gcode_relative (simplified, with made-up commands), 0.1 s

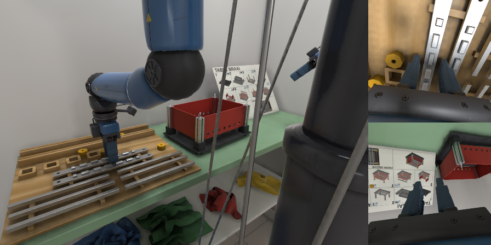R 432 -361 252, 47 53 -70, -75 66 0, 26. L 321 366 35, 0 0 -100, -93 -36 0, 36. Base. Camera -283 260 362, 91 -20 -35, -22 -98 0

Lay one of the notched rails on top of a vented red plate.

T2 G91 G1 X-2.0 Y4.7 Z-3.5
